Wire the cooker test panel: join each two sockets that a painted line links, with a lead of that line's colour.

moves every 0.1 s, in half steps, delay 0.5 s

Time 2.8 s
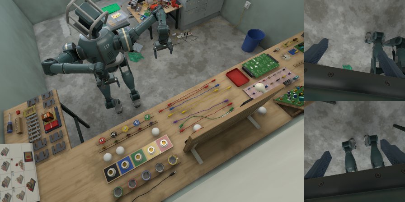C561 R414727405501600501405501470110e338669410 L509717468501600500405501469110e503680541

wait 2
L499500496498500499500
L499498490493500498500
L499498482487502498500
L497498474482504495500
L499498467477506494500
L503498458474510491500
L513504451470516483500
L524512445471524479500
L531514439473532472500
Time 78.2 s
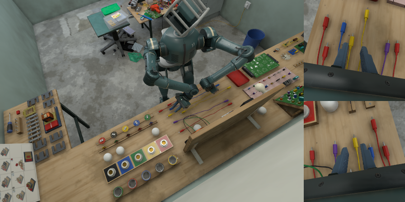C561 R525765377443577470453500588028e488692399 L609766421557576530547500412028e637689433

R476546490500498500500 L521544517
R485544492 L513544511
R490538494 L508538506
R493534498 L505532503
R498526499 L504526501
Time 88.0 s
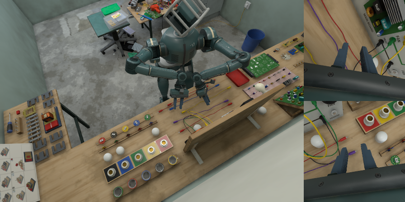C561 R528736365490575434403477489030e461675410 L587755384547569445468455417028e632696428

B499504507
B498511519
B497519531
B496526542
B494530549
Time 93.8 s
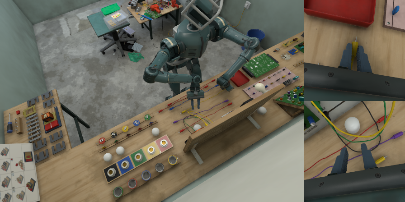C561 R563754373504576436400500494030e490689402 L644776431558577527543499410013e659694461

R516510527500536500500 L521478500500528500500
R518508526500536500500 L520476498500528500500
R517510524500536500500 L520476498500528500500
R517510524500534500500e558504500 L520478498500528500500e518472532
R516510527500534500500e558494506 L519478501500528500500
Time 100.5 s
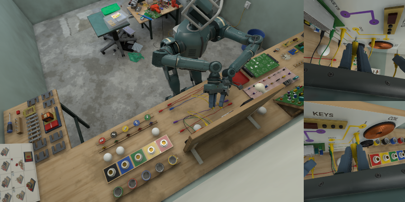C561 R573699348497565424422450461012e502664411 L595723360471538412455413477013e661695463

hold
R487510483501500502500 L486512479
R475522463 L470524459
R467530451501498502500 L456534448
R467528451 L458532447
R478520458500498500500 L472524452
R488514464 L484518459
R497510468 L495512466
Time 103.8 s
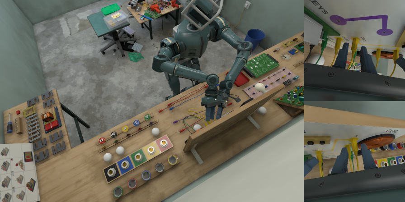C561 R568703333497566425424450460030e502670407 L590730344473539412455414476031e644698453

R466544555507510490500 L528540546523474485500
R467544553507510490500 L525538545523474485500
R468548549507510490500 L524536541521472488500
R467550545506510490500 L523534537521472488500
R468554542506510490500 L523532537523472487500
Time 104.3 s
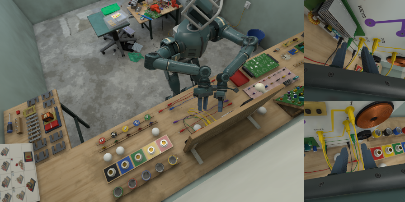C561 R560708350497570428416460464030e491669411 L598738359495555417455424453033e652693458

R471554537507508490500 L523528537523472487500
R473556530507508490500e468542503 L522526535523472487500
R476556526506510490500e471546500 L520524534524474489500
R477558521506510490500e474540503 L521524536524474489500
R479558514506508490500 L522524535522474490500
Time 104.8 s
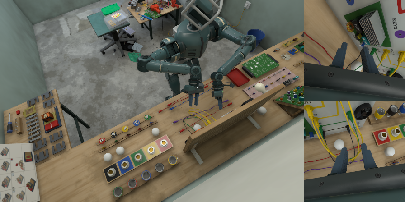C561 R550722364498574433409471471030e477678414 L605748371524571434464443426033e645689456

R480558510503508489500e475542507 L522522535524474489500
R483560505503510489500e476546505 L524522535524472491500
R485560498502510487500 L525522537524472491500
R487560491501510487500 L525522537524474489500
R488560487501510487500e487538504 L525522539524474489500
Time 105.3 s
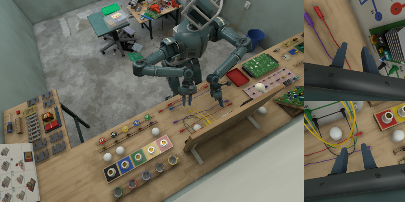C561 R544736370500578437405481477030e470687414 L611754380544579457478463410033e639690454

R491558482499510488500 L526522540522474490500
R492554477497510488500 L525522539521474492500
R496546478495510491500 L520518534519478493500
R496528487 L512512521511488495500
hold
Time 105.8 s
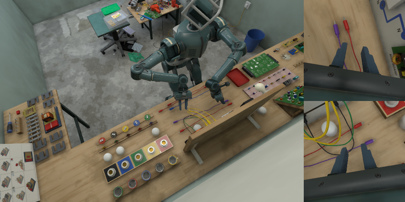C561 R539754369503579438401493486030e464700416 L618761391559580491502488401033e632696450

hold
hold
hold
hold
R502498499499500498500
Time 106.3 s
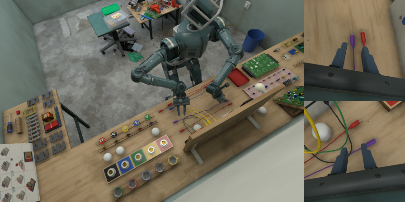C561 R538764365504577436400499493030e464703415 L622765398563577511517500401033e630700449

R502496499
hold
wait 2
L522514504500498500500
L542530509502496499500
L542542509502496499500
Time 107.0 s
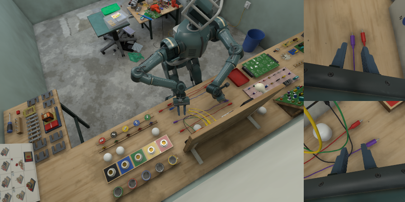C561 R538764365505577436400500493030e464703416 L622765398563577510517500401033e630700449

L526546505500498500500
L516544504
L511540501
L507532502
L504526501
L502514499
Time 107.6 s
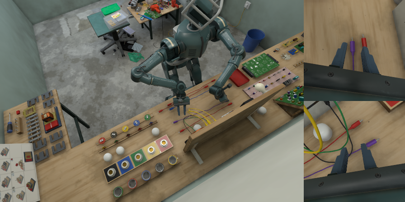C561 R538764365505577436400500493030e464703416 L629772400563576513519500402033e635704450

hold
hold
L500502500500500500468
hold
hold
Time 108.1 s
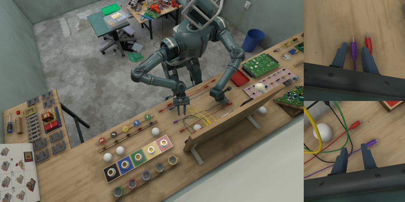C561 R538764365505577436400500493030e464703416 L632781400563576513519500402032e636709450

hold
hold
hold
hold
hold
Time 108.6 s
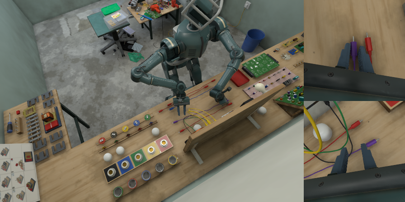C561 R538764365505577436400500493030e464703416 L632781400563576512519500402015e635709450

R505500503500504500500 L505482505501502502500
R514502506500510500500 L513464509501504502500
R530502517500518500500 L529460515500508500500
R542502523500528500500 L540472524500514500500
R552502529501534502500 L547478528501516502500
R558502527501536502500e608474442 L550480529501516502500
R558502527502536499500 L550478529502518499500
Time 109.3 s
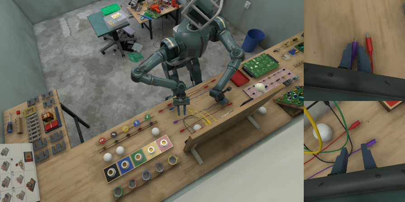C561 R539764365503577436400500495030e466703414 L632778401563577511518500402013e638705451

R560500527500536500500 L550476531502520499500
R560500527500534500500 L550472529502518499500
R561500526500534500500 L552472529502518499500
R561500526500536500500 L552472529500520500500
R561498524500536500500e601494498 L551472527500520500500
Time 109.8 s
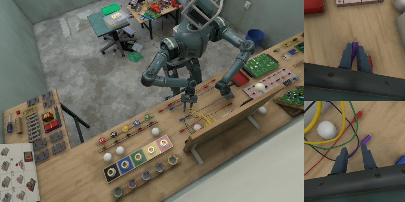C561 R552764372485577438403499522030e491697399 L644771407563577503504500400013e654695458

R563498524500534500500e604480508 L551472527500520500500
R563498524500534500500e602472517 L553472526500520500500
R561500526500536500500e598474524 L553474526500520500500
R561500524500536500500e593488528 L551476527500520500500
R562500522500534500500e588496531 L549478528500518500500
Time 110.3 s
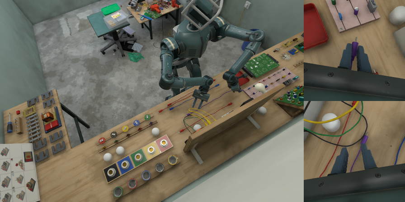C561 R567764379467577445414499550030e514698395 L656765415563577493488501401013e666688468

R560500522500534500500e580504533 L547480526500516500500e541500570
R557500519498532501500 L544482523499516498500e542516569
R549502517498526501500 L537486521499514498500
R528500511499516498500 L522494512
L507498502500502500500
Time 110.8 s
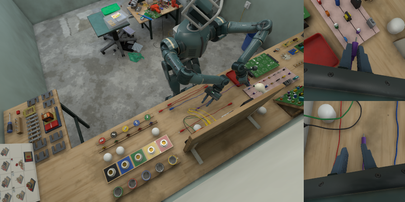C561 R584764386450577459435499576030e542693400 L670757422561577480469501405013e678682486

R499500498
L500500500
R496502501500496500497
R478516510500488500500
R462532519498480501500
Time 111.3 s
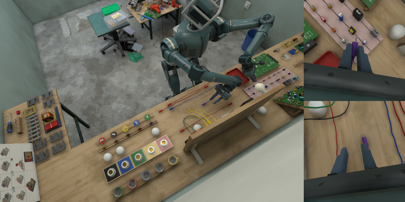C561 R597764392442576473457499590030e558696407 L680753428558577473457500410013e687684501

R460544520498480501500
R467548516500486500500
R475546507
R484544502
R492538500
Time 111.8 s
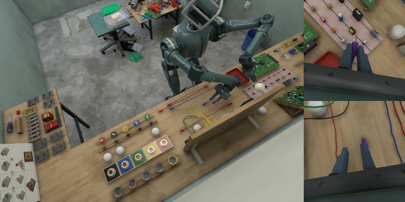C561 R594766393443577469452500588027e554696405 L680753428558577473457501410013e687684501

R496528499
R498516499
hold
hold
R500502500500500500473
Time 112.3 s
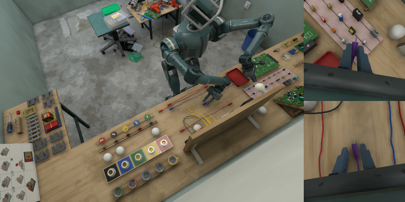C561 R587777395446576464445500583027e551700403 L680753428558577473457501410013e687684501

hold
hold
hold
hold
L500500500
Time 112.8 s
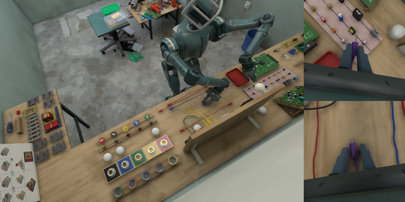C561 R587781395446576464445500584027e552702403 L680753428558577473457500410013e687684501

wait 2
R500478494499496498500 L494498493498502501500
R498454486499490498500 L483496484494504502500
R495440476497480497500 L465492471491508505500
R493442469495472497500 L450488456486512508500
R493446462495468497500 L444486447484514509500
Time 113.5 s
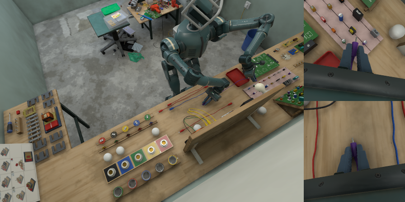C561 R587781396446576464445500584013e552702403 L680753428558577473457501410013e687684501

R495448460497464497500 L439484445484516511500
R495448460497464497500 L437484445484516511500
R495446460495464495500 L437484445482516511500e484496471
R493446460495464495500 L437484445482516511500
R493448462496466495500 L437482445485516513500
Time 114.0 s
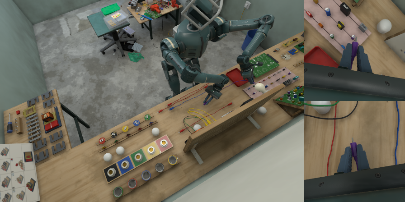C561 R586767389457576452429504571013e543691401 L670751419551576461450489414013e685684496

R495448462498466494500 L435484446485516513500
R496448464498464494500 L437484445485516513500
R496448464498464494500e428476510 L437484445485516513500
R496448464498466494500 L437484447485514515500
R496446464498464494500 L435482448485514515500
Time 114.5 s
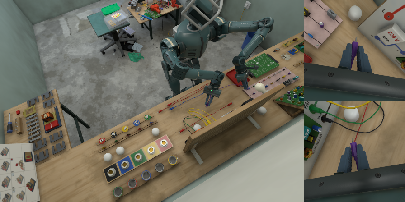C561 R584753378479576438410510543013e528680401 L653746404537573443440472425013e681684488

R496448466498464494500 L435484448487516514500e479506471
R495448466498464494500 L435482448487516514500e479506471
R496448466498464492500 L435482448488516516500e479512471
R496448466500464494500 L435484448488516516500e479516471
R495448466500464494500 L438484449488516516500
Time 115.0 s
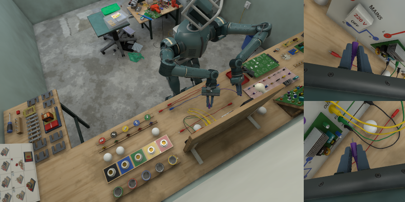C561 R583740369502575434402515514013e512676402 L638742391521569431435456437013e677686482

R495446466500464494500 L436482450488516516500
R495450468503466495500 L438482451488514516500
R496454472503468495500 L444484456490512515500
R496462478501474496500 L452486464493512512500
R496478487499486498500 L473492479
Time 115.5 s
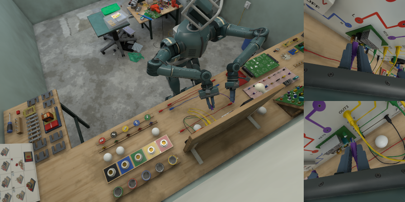C561 R582725359528574439404521481013e494677406 L620738376501562421434441453013e671689473

L491498492499502502500
L500500500
hold
hold
R500500500500498500500
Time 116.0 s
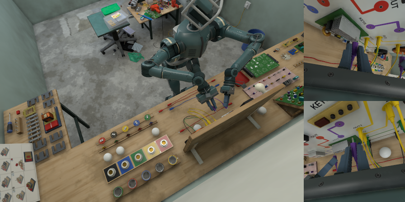C561 R580713352548572451415526455013e484681408 L606734364484554417438430466013e664694465

R514504498 L493498490
R535512492501500502500 L480496466500502500500
R548516486 L476494453
R545514483501500502500 L482494451
R536508481 L490494459
R523504479 L500496469
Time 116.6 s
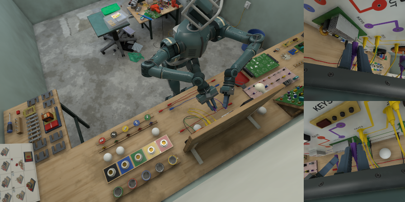C561 R581713352549572451415526454013e484681407 L606734364483554417438429466013e664694465

R515502479 L506498476
R512500482 L509500481
R510500483 L510500483
R509500481 L509500481
R510502478 L510500478
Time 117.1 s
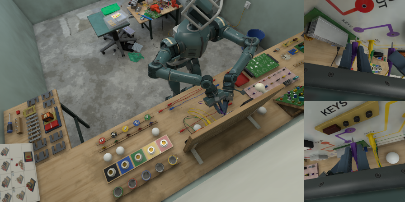C561 R592716348547573451415525454013e495680404 L601732353483554418438429467013e655695459

R514502475 L513498473
R512502478 L512498476498500499500
R510502478
hold
hold
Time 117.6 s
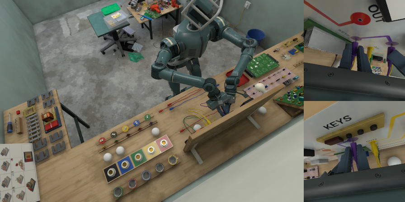C561 R594716343547573451415525454013e500681402 L603732348483555418438429466013e652697457

hold
hold
L512498476
L513498473
L512498476
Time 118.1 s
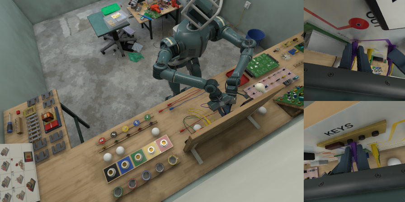C561 R595716341547574452414525455013e502681401 L604732347482555419437430466013e650697456

L510498478
hold
hold
R504502493e497494503 L505498488e498492501
R500502500499500498512e491492505 L501498498496500499512e504486505
R499502502499500498500 L500498500
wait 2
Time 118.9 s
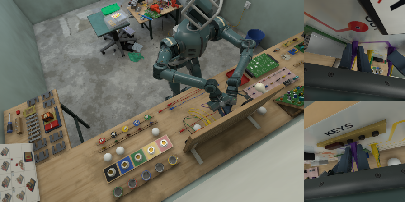C561 R595716341547574452414525455013e502681401 L604732346482556419437430466013e650698456

R497496503 L501498504
R487482514 L504488522
R476466526 L510476543500498500500
R466462533500502500500 L517482553504494499500
R460472534500506500505 L523498552509488495513
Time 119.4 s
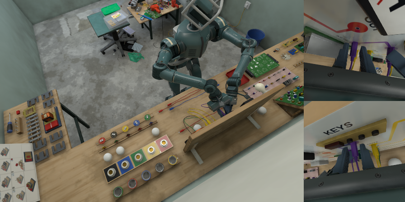C561 R595716342548574452415525454025e501680402 L604732346482554418437430467025e650696456

R455490532501510502500 L528520546514482492500
R449504533499512504500 L531536543518476489500
R446516536500514506500e457498523 L530544541520472488500
R444524537500516506500e458500522 L528546540519470486500
R444530539498516507500e460504520 L525544537517472487500
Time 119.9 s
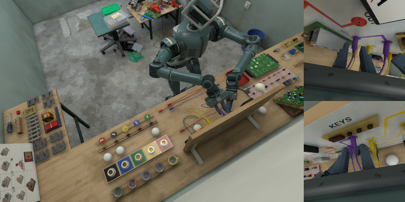C561 R590710346547573451414525455025e495678404 L606729354484555418437430465025e657692460

R447536540498516509500 L522540533517472487500
R445542541498518509500 L522540533518470489500
R446548538500518508500 L518538532518472489500
R450554535500516508500 L517536531518472489500
R453558532500516508500 L515534529518470489500
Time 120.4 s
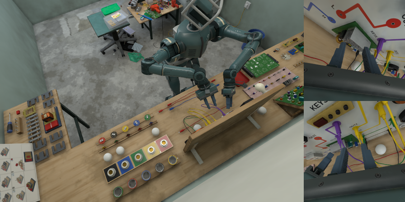C561 R575713357537575445408521466030e481678411 L614739366510568428443445440038e656687462

R455560532500518508500 L515532529520470488500
R458564528500518508500 L514530527520472490500
R464566521500518508500 L514528527518472491500
R467570516500518508500 L514528527518470491500
R474568511500518506500e510528483 L514528527518472491500
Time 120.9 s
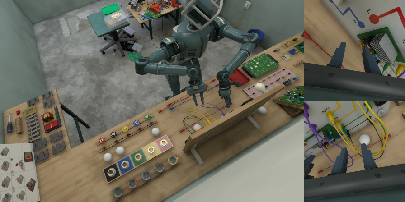C561 R560725367522576439403513481030e473683413 L620749375535576445457461418038e648688457

R479570506500518506500e514538477 L516526529519472493500
R485570498500518506500 L516528529519472493500
R491568492500516506500 L516526529518472491500
R499562488500514506500 L516524529518474491500
R502552487499512504500 L513520525514478492500
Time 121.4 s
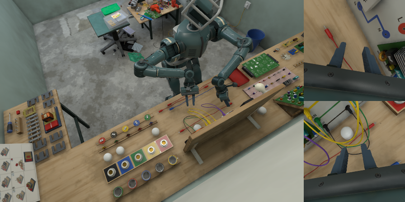C561 R550743373506577437400506498030e473690411 L623757383554580472479480404038e639693453

R502530491501506502500 L508514514509488493500
hold
L500500500500500500500
R500498500500500500500
hold
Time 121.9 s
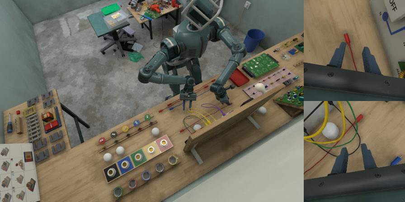C561 R547760371493577436401501512030e479695406 L627763390563578498501496400038e634699450

hold
L519514503
L539530506
L540542503501498502500
L528546503
L517544501
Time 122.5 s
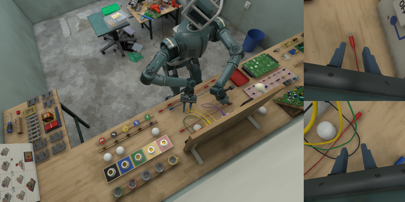C561 R547764370490577437401500515030e482696404 L628765392564576504507500400038e632701450

L511540501
L506532500
L504524499
L502514499
hold
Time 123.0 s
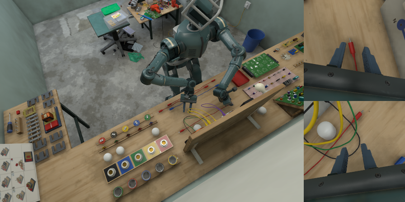C561 R548764370490577437401500515030e482696404 L636774393564577505508500400038e637706450

L500502500500500500462
hold
hold
hold
hold
